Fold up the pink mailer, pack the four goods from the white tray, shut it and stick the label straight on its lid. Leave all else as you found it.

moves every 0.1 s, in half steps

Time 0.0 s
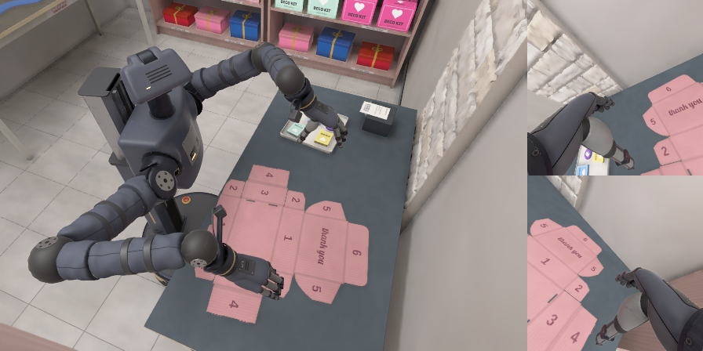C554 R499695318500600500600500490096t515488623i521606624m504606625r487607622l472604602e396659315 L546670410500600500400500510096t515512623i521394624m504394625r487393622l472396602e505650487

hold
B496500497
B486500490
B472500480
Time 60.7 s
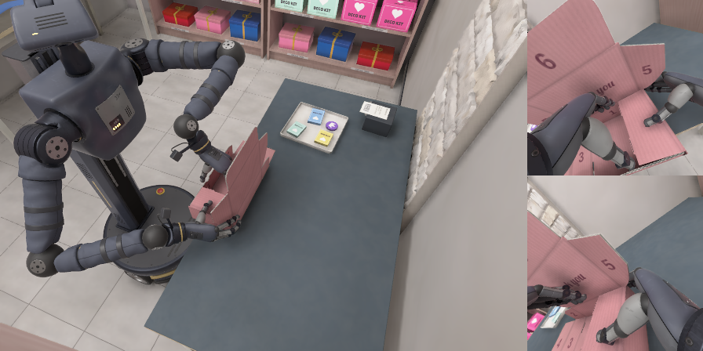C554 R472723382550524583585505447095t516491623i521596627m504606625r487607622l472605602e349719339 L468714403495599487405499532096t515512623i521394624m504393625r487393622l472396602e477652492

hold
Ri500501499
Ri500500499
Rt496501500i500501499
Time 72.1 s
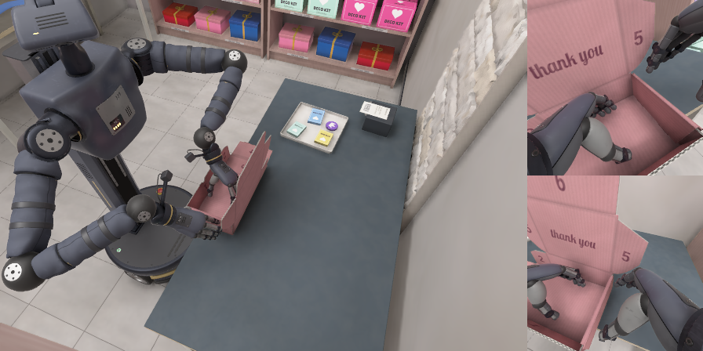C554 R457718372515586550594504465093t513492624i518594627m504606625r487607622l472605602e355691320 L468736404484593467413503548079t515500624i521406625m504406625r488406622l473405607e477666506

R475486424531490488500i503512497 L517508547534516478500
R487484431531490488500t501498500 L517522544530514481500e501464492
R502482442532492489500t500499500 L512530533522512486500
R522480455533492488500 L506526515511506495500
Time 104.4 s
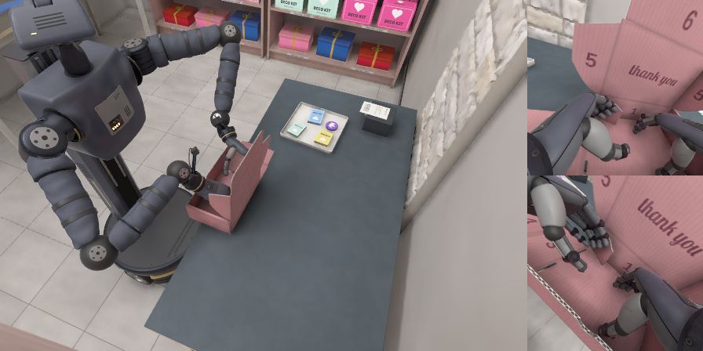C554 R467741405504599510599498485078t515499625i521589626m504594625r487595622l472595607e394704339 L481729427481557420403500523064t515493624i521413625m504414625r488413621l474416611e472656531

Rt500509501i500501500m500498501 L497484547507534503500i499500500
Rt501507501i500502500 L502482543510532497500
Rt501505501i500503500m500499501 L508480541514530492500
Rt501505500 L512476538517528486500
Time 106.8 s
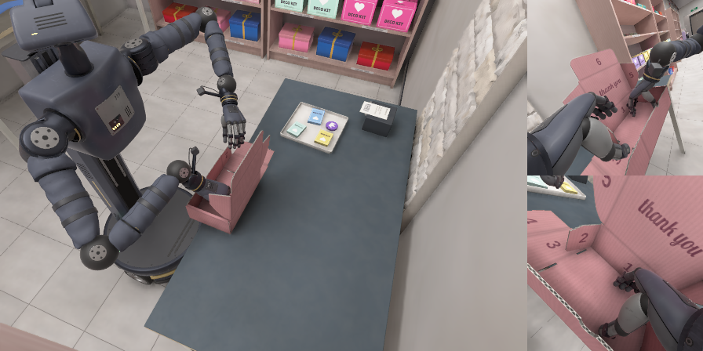C554 R467741405504599510599497485079t514499625i521592626m504593625r487595622l472595607e394705339 L472713450493583445464550579064t515493624i520414625m504414625r488413621l474416611e446660567

Rt501509501i500499500 L478498514495520472500e465536523
L477502512495520472500
L477510512495520472500
L483534510496516478500
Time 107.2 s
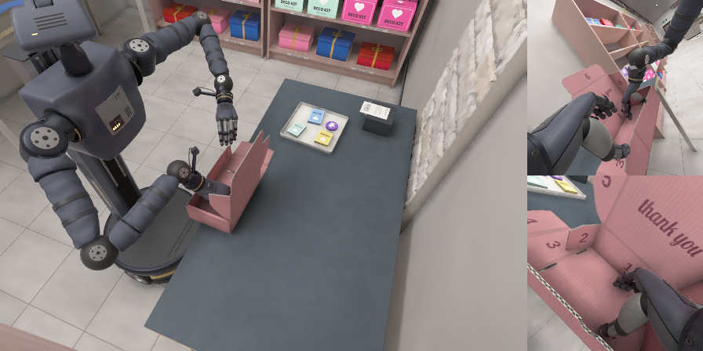C554 R467741405504599510599497485078t514499625i521591626m504593625r487595622l472595607e394705339 L467714453502582442485557581064t515493624i520414625m504414625r488413621l474416611e439667572

L491564504497512485500
L515560489499508491500
Rt501508500 L546530472500504497500
L560506454500506500500e547532459
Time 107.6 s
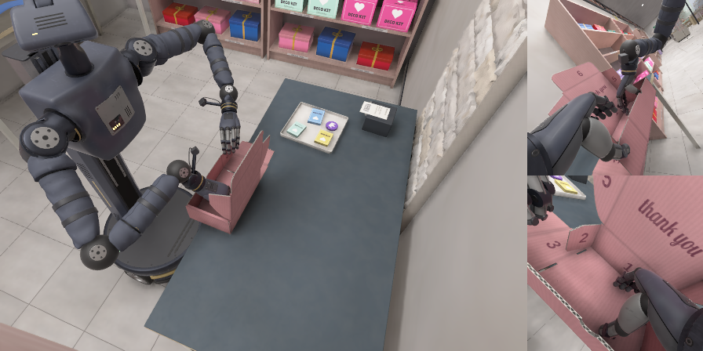C554 R467741406504599510599497485079t514499624i521591626m504594625r487595622l472595607e394705339 L472723450504581441495559581064t515493624i520414625m504414625r488414621l474416611e442674569

Rt501507501 L557500442501506502500e551536448
Rt501506501 L540500432502508506500e554534441
Rt501505501i500501499 L521500423503508510500t499498500e554526439
Rt501504500m501500500 L500502421506510515500
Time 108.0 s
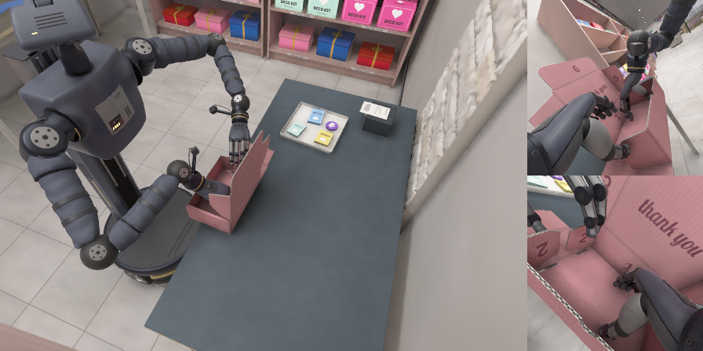C554 R468741405504599510599497485079t514498624i521591626m504593625r487595622l472595607e394705339 L478723435495582442497558582065t516494624i520414625m504414625r488414621l474416611e454681557

Rt501503501i500502500 L480504428511514522500
L469504441513516528500t499497501
Ri500501500m500501501 L466506456512516531500
L466508470513514532500t501497501
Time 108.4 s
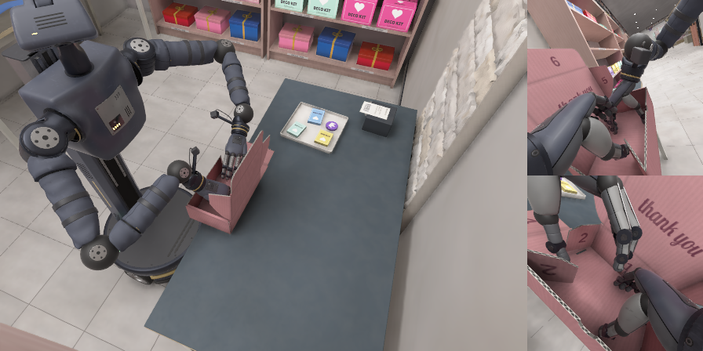C554 R468741405504599510599498485080t514498624i521593626m504593625r487595622l472595607e394705339 L470724424471583452496549587064t514493625i520414625m504414625r488413621l474416610e464680543

Rt501504501i500499500m500501501 L470508482513512532500t501497500e521492465
Rt501506501m500500501 L491500494507506517500
L525488507497498492500t502498500
Rt501507501i500499500 L542480521489490481500t502500500
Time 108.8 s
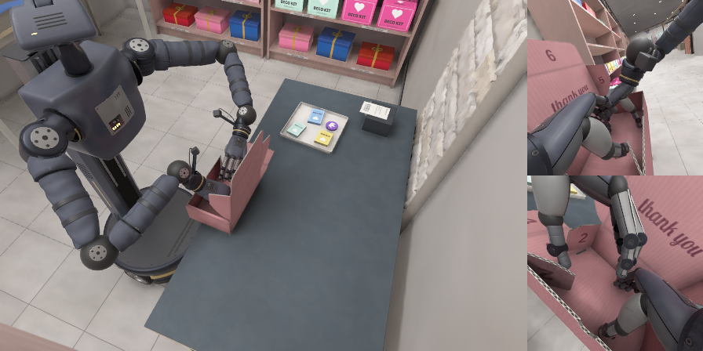C554 R468741405504599510599497485079t515498625i521592626m504593625r487595622l472595607e394705339 L469723423464582456495545589062t514491625i520414625m504414625r488413621l474416610e466679540

Rt500508501i500498500 L539478526485484479500
L531476529483484480500
L527474530482484481500t501501500l499497499
Rt501507500 L522470534481484484500t500501500
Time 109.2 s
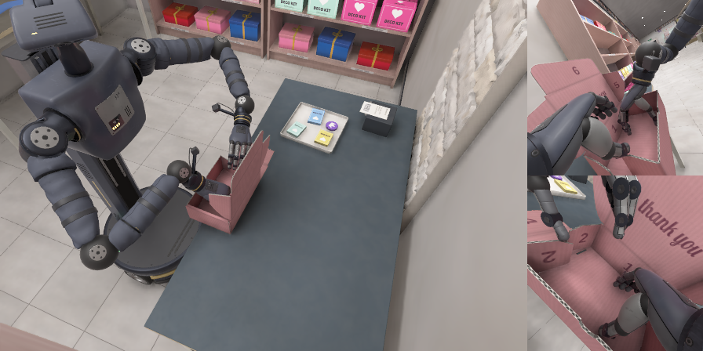C554 R468741405504599510599497485078t514499625i521591626m504593625r487595622l472595607e394705339 L477717430484579441492559581062t516491625i520413625m504414625r488413621l474416610e460680550

Rt501506500i500501500 L518466539479486485500e449532549
Rt501505501 L512474531483492487500t499501500l499495499e457532536
Rt501504501i500502500 L508490514e479516515
Rt501503501m500500501 Ll499497499e497504502
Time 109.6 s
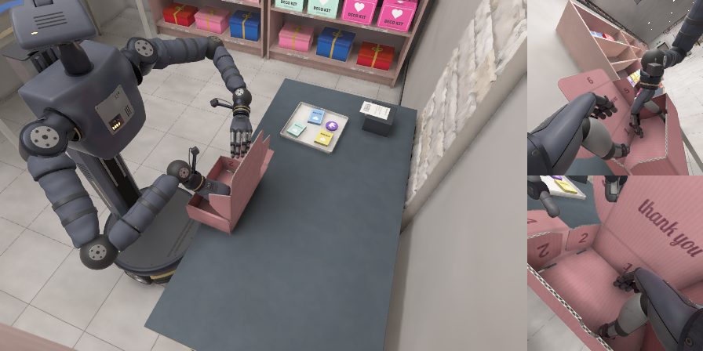C554 R468741405504599510599497485079t514498624i521592626m504593625r487595622l472595607e394705339 L479711436493574433493566574063t515492625i520414625m504414625r488413621l473413610e452685557

Ll499497499
Rt501503500 Lt500502500i501499500m500498500r500498500
L497504517494496499500t500509500i501492500m500492500r500492500l499490497
L490510547488492497500m500492500l500493497
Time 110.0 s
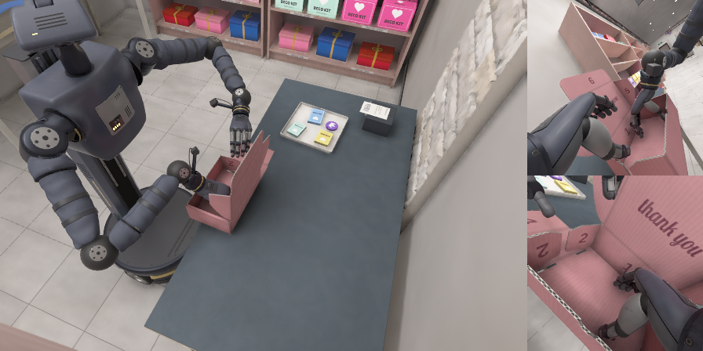C554 R468741405505599510599497485080t515498624i521593626m504593625r487595622l472595607e394705339 L479712438495572431492569572073t515497625i521409626m504409625r488409621l473409609e450686558

L484512566484490494500l500493497e430512553
Ri500501500 L486512562484492494500
L491514549485492496500
L493516542488492497500
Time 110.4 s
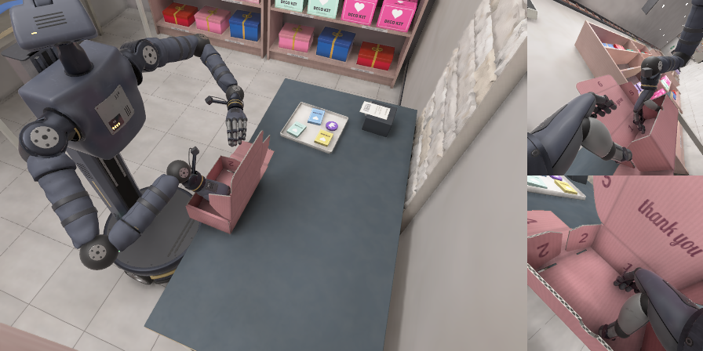C554 R468741405505599510599497485080t514498624i521593626m504593625r487595622l472595607e393705339 L475714451503563423490577563080t515501625i521406625m504406625r488406621l473408608e436689568

Rt501502501 L493516542488494497500
L495522548485492496500
L498532558482490496500e409564504
Rm500501500 L499540567481488494500e397574493
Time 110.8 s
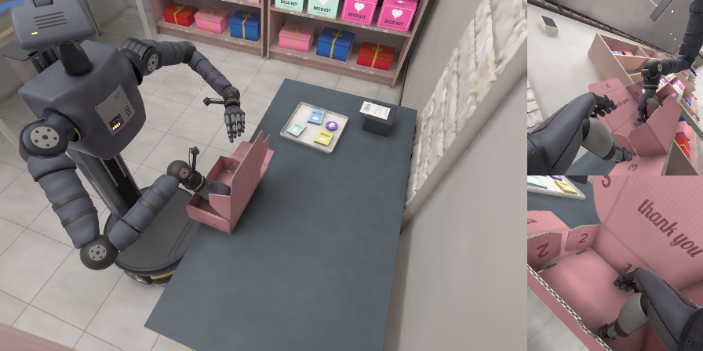C554 R468741405504599510599497485080t514498624i521593626m504593625r487595622l472595607e394705339 L474718462511553416490585552080t515501625i521406625m504406625r488406621l473408608e419699571

Rt501503500 L502548575477486492500e388584475
Rt501504501 L502558578477484492500e387592453
L506574563481488494500e412592433
L512584538488494497500e451586419
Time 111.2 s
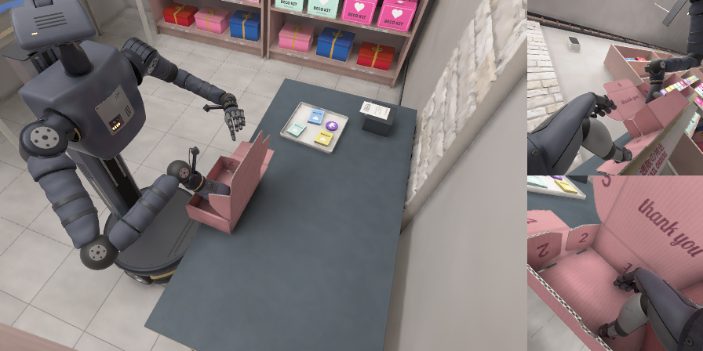C554 R468741405504599510599498485080t514499624i521593626m504593624r487595622l472595607e394705339 L475731478522539411491592537080t515501625i521406625m504406625r488406621l473408608e396718562

Rt501503500 L534570493494498499500e497578411
Rt501506501i500498500m500500501 L553546457e532562418
Rt501507501m500499501 L542520460
Rt501506501m500500501 L517506483
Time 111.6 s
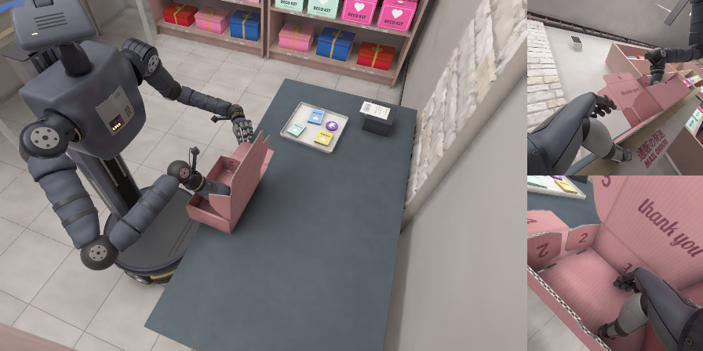C554 R468741405504599510599498485079t515498624i521592626m504593625r487595622l472595607e394705339 L483739472523537410491593536080t515501625i521406625m504406625r488406621l473408608e399731546

Rt501505501 L503502498
Ri500501500
Rt501503500 L503498498
L503476498500498503500e492504496
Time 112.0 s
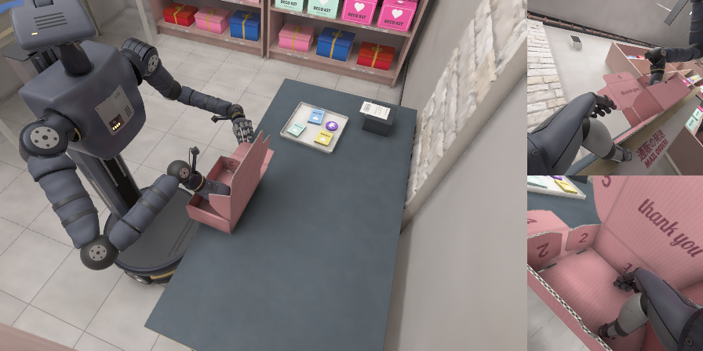C554 R468741405504599510599497485080t514498624i521592626m504593625r487595622l472595607e394705339 L483738472523538410490593536080t515501625i521406625m504406625r488406621l473408608e400730546

L505448496501498504500e489500498
Rm500501501 L504436492501496509500e495490514
L505434486502496513500
Ri500501500 L506436481501496514500t500499499
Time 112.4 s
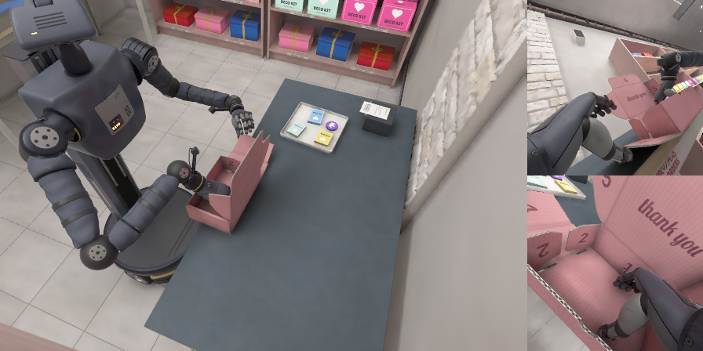C554 R468741405504599510599497485080t514498624i521592626m504593625r487595622l472595607e394705339 L483726471522540411484592537081t515502625i521406625m504406625r488406621l473408608e398729549

Rt501503501 L506438474502494516500
L504442465503494518500
L501446457501494519500t499497500e527470535
L499452451501492519500t499497501e537464537
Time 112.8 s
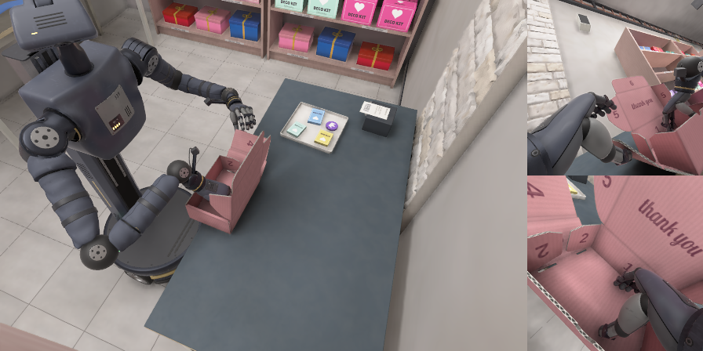C554 R468741405504599510599497485080t514498624i521593626m504593625r487595622l472595607e394705339 L484713464521544413470588537081t515502624i521406625m504406625r488406621l473408608e403723556

Rt501502500 L497458445502492520500
L498464440502492523500t500497501
L496472436502492523500
L496480439502492520500t501497500
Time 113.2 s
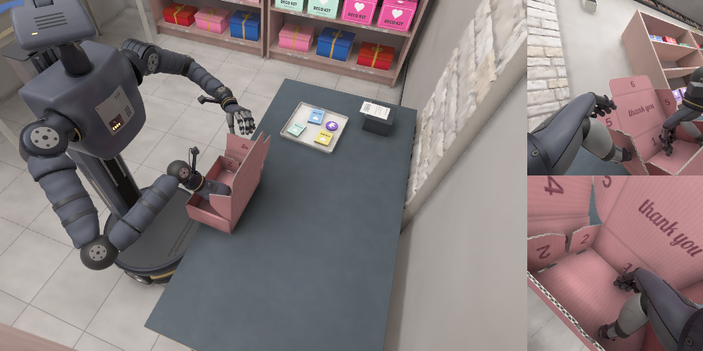C554 R468741405504599510599497485080t514498624i521593626m504593625r487595622l472595607e394705339 L482705450517549415452580537080t514501624i521406625m504406625r488406621l473408608e417711564

L496486446501492519500
L498490452501492519500
L500500458504490522500e575440491
L503512463503490525500e558466481
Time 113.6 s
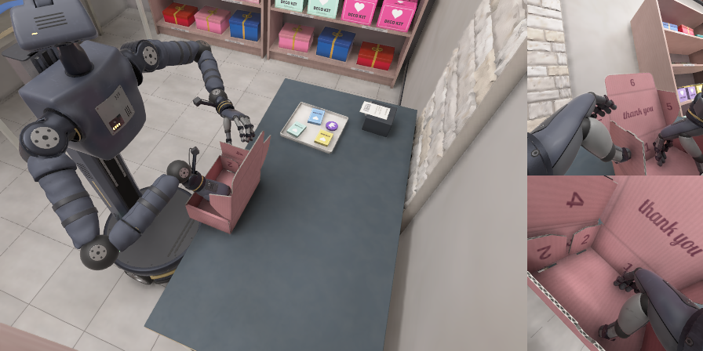C554 R468741405504599510599497485080t514498624i521593626m504593625r487595622l472595607e394705339 L481703440515553417438571534078t514499624i521406625m504406625r488406621l473408608e436694565

L503518463503492525500t501499501
L503520463504490526500
L503526466504490526500t502500501e541492471
L502530469503492525500e536494471
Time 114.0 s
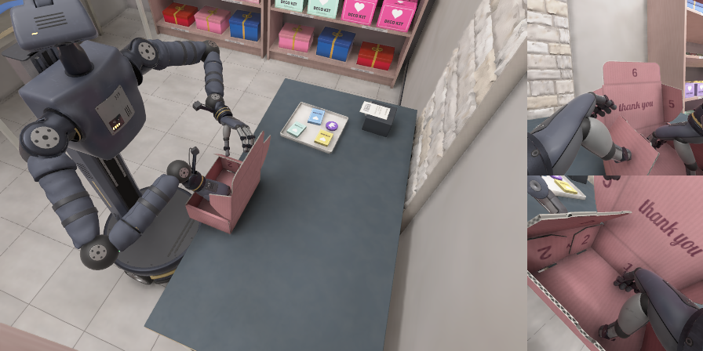C554 R468741405504599510599497485080t514498624i521593626m504593625r487595622l472595607e394705339 L481708434510558419423556531079t514500625i521406625m504406625r488406621l473408608e446691560

L504534475503492525500e532492472
L505536479503492525500t502499500e535482473
L506538484503490525500e537472476
L505536486502492520500e532474477
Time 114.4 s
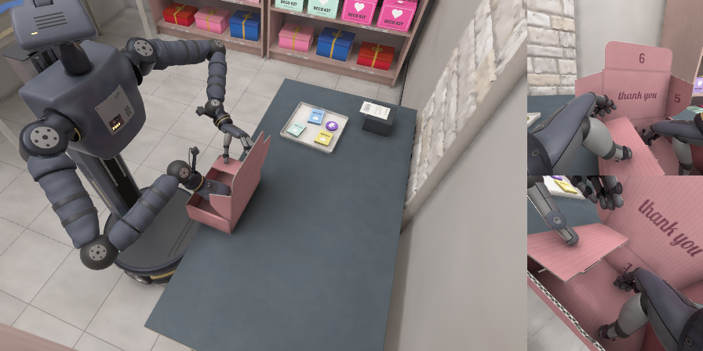C554 R468741405504599510599497485080t514498624i521593626m504593625r487595622l472595607e394705339 L481715430504561421412540527078t516499625i521406625m504406625r488406621l473408608e453687555

L506522491501496512500t501501499e519484486
Lt500502499e506494495
Lt499502499
Lt498503499
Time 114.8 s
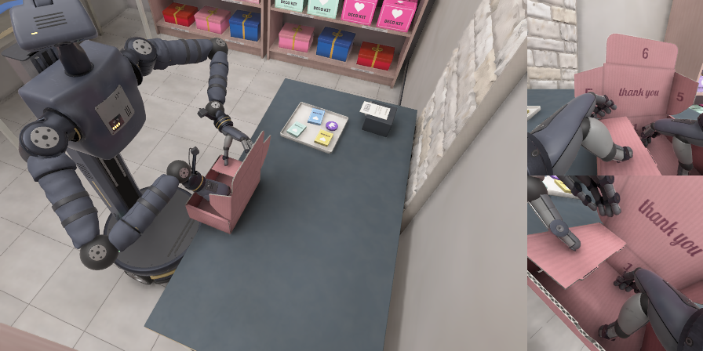C554 R468741405504599510599497485080t514498624i521593626m504593625r487595622l472595607e393705339 L482717430503561421411537526078t518499624i521406625m504406625r488406621l473407608e456684553

Lt497503500
R494512499
R486472501 Lt496503500l499497499
R482430503 Lt496503499
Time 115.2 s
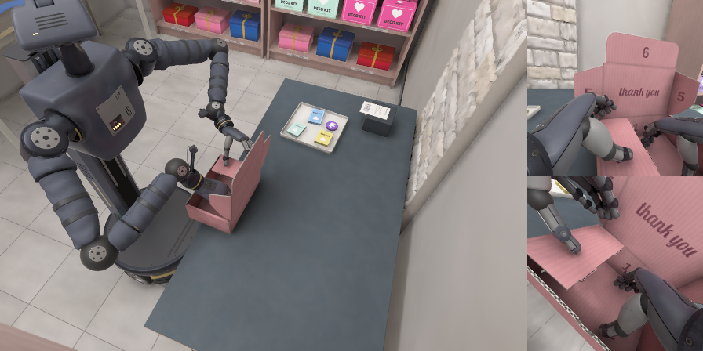C554 R466737405504599510599498485079t515500624i521593626m504594625r487595622l472595607e394704338 L482717429502561421411537526080t517501624i521406625m504406625r488406621l473406608e456685553

R493398507502504499500t500499501i500501500e535462497
R507402517501510502500e554460513 L498500501t496502499
R522426531502522503500e568476540 Lt496502500
R532450541504534502500e575486559
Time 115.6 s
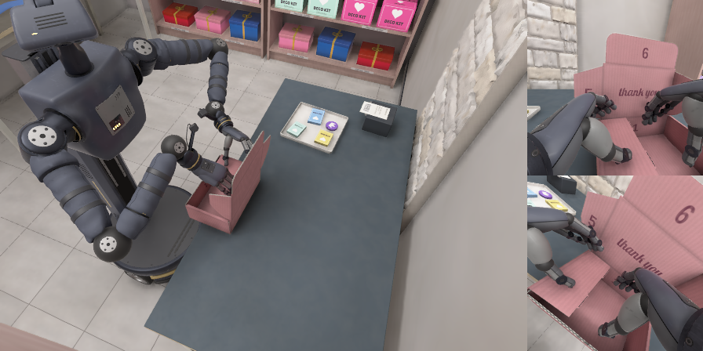C554 R468719410504599511596499473080t515499625i521594626m504594626r487595622l472595607e404698342 L482717429503561421411537526079t515501624i521406625m504406625r488406621l472405607e456684553

R536466546504538502500
R531476539504532502500
R516488523503518500500
hold
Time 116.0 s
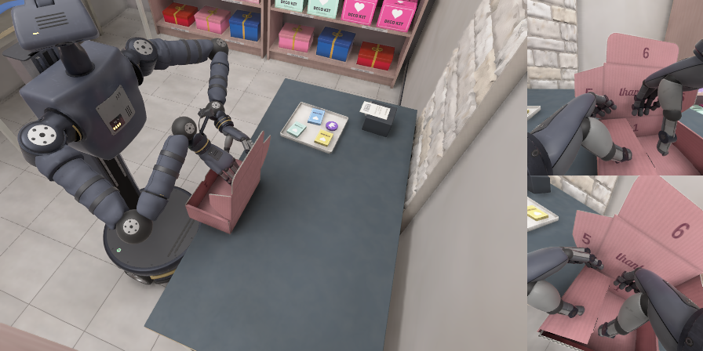C554 R473714417506599513589501455080t515499625i521594626m504594626r487595622l472595607e416696354 L482717430503561421411537526079t515500625i521406625m504406625r488406621l472405607e456684553

Lt497503499
hold
hold
hold
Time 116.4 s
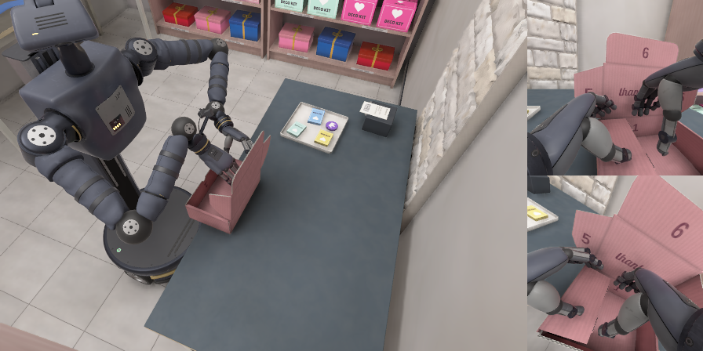C554 R473714417506599513589501455080t515499625i521594626m504594626r487595622l472595607e416696354 L482717429503561421411537526080t514501624i521406625m504406625r488406621l472405607e456684553

R498502501
hold
hold
R504506509 Lt498502500
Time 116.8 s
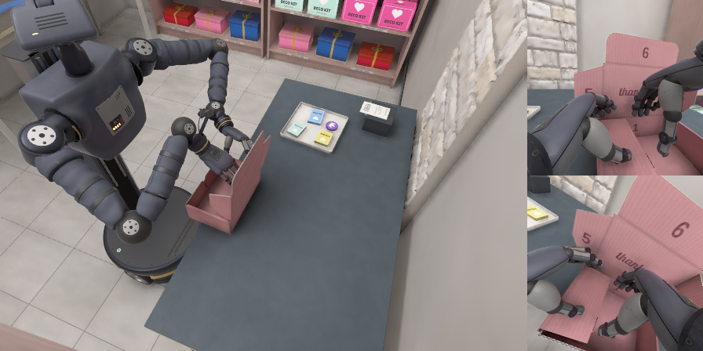C554 R473714417506599513589501455080t515499625i521594626m504594626r487595622l472595607e416696354 L482717429503561421411537526080t514501624i521406625m504406625r488406621l472405607e456685553

R507514520
R508516524 Lt499502500
R507518520
R504524512
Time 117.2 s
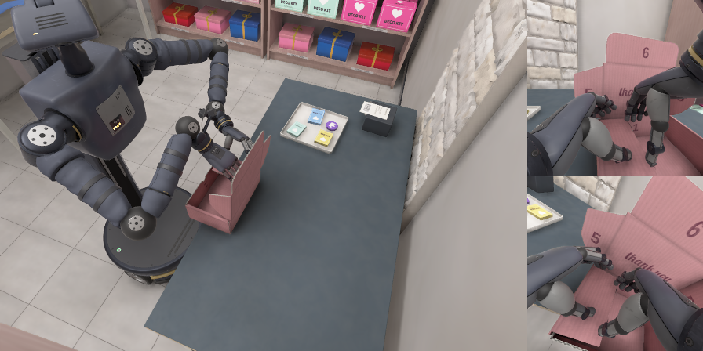C554 R475718422506599513589501455080t515499625i521594626m504594626r487595622l472595607e417698357 L482717429503561421411537526079t515501625i521406625m504406625r488406621l472405607e456685553

R500528503503500500500 L502500503
R499530498506500498500 L516492523500500503500e499464516
R499530496509500496500 L530488542500502507500t499502499e495436531
R499520498m500501500 L535496549500506517500t501499500e492428530
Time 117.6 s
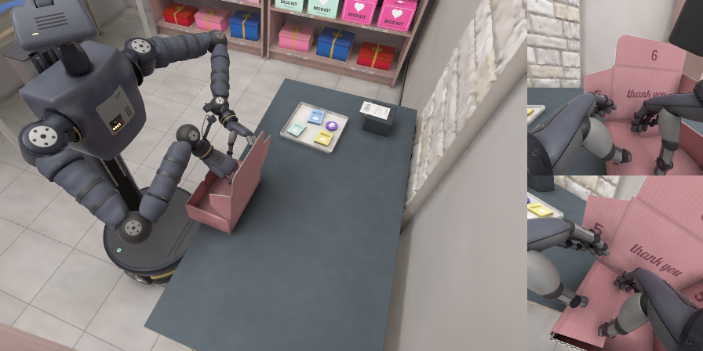C554 R475725422507598517589501455080t515499625i521594626m504593625r487595622l472595607e414702356 L486716435499561421410534527081t514503624i521406625m504406625r488406621l472405607e455678556

L530512548500508527500e492436523
L522526541499508533500e491458519
Rm500501500 L512536533499508533500t501499500e493482510
L499548523499508533500e500496500
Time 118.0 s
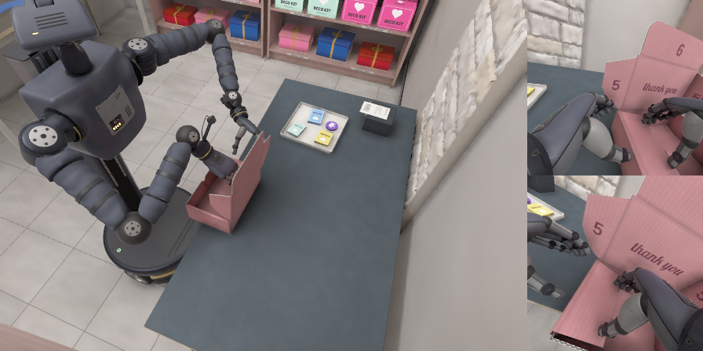C554 R475725422507598518589501455080t515499625i521594626m504594625r487595622l472595607e413702356 L489721443482558421406515532080t515501624i521406625m504406625r488406621l472404607e453668560

R500504500502500499500 L489556513499510530500e505508494
R502520503511500495500m500501500 L480552492500508524500
R503536508521500492500 L478542476501504519500
R505542511529500489500 L485524479
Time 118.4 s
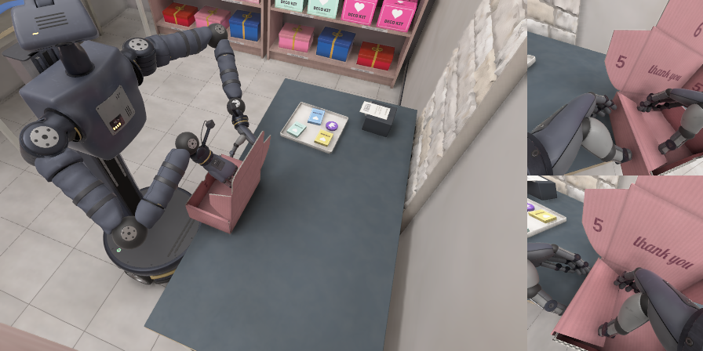C554 R475729423512595528589502455081t515499625i520595626m504595625r487595622l472595607e409706354 L485732442467553422407496537080t515501624i521405625m504406625r488406621l472404607e456671557

R506542515529500486500
R509538523531500485500t500501499i501500499e454536491 L495500496500502500500i500501500
R512532526532500487500
R512518526526500488500 L496500495
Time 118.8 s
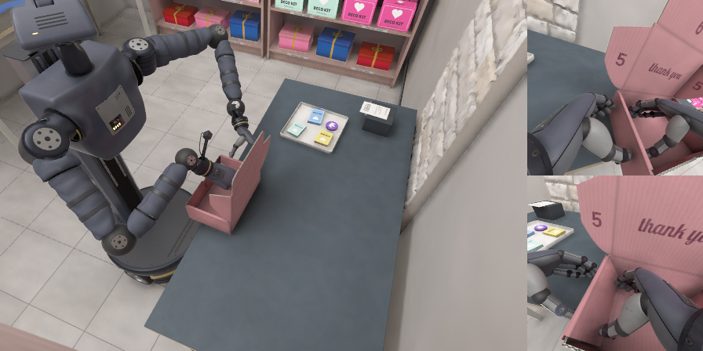C554 R478736428520586546590503456081t514499624i520595625m504595625r487595622l472595607e399714353 L484732442466553422407495537080t515501624i521404625m504406625r488406621l472404607e456672556

R512504526519500492500
R510494525511500495500t501500500i501499500 L497500492
R507494520 L495500489i500503500e509496491
R504496516t506500501i503499501 L492500489i501503501e510492490
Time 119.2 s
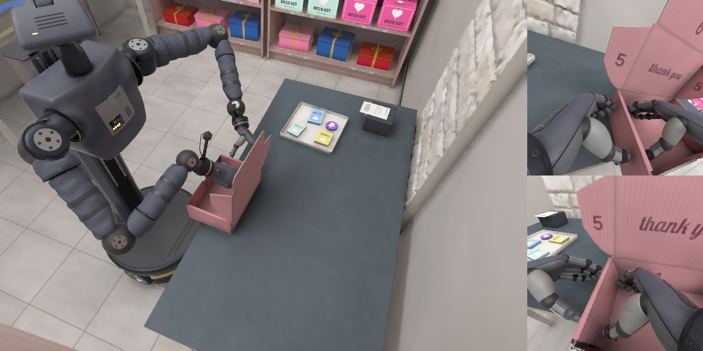C554 R479736432524581553589503455080t510500624i518595624m504595625r487595622l472595607e398717354 L485732442467553422407496536081t513502624i520405625m504406625r488406621l472404607e457671556

R499500498500500500500t508500501 L500500500500500500500t502499501e498502501
Rt509500501i504498501 Lt503499501
Rt508500501i504499501
R501500502t506500500i501500500 Lt503498500i501500500
Rt506500500i501500500
